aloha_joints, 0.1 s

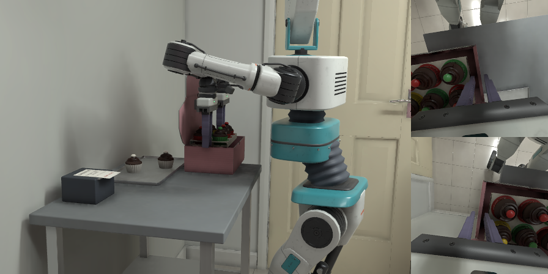R joints 93 39 -88 105 -87 94 -128, 444 -161 108, 1 -1 -100, -24 97 -1, 27. L joints 107 29 -102 115 -78 82 -83, 375 91 109, -1 2 -100, -25 97 2, 27. Torso joints 332. Base. Camera -401 1574 418, 46 -87 -17, -88 -47 1
[1.865, 0.514, -1.788, 1.999, -1.360, 1.427, -1.451, 0.21, 1.620, 0.689, -1.534, 1.837, -1.527, 1.636, -2.237, 0.21, 0.332, 0.000, 0.000, 0.000]

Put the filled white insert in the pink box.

[1.808, 0.507, -1.828, 2.006, -1.444, 1.360, -1.433, 0.22, 1.562, 0.689, -1.564, 1.844, -1.577, 1.569, -2.236, 0.22, 0.334, 0.000, 0.000, 0.000]
